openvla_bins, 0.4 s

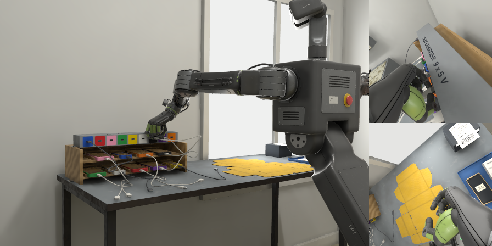R 550 -44 1874, -73 43 -53, -5 74 67, 8, tips 17 30 107, 18 64 108, 6 44 74, -10 40 66, -21 39 59. L -133 78 1587, -13 99 9, 81 5 59, 2, tips 17 -34 106, 18 -58 109, 6 -45 62, -10 -43 56, -22 -42 51. Base. Camera 303, 1 -100 -5

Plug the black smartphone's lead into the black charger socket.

128 128 128 128 128 128 23 128 128 128 128 128 128 128 128 128 128 128 128 128 128 128 132 128 123 128 128 128 0 127 135 132 126 121 133 128 128 128 128 128 128 128 127 128 128 128 128
